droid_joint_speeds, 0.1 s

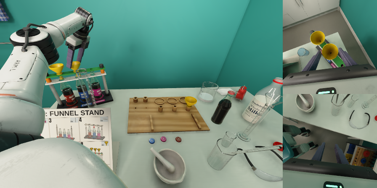R joints 125 58 -113 127 106 -74 11, 377 -190 196, 12 17 -98, 81 -59 0, 42. L joints 126 64 -124 34 -112 100 -97, 339 801 291, -28 42 -86, 84 55 0, 78. Torso joints 397. Base. Head 44 35. Camera 133 61 533, 59 57 -57, 69 -72 0

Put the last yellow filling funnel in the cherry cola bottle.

[0.00, -0.01, 0.00, 0.00, 0.00, 0.00, 0.01, 0.67, 0.10, -0.16, 0.03, 0.04, -0.02, 0.19, 0.03, 0.39, -0.001, 0.000, 0.000, 0.00, 0.00, 0.00]
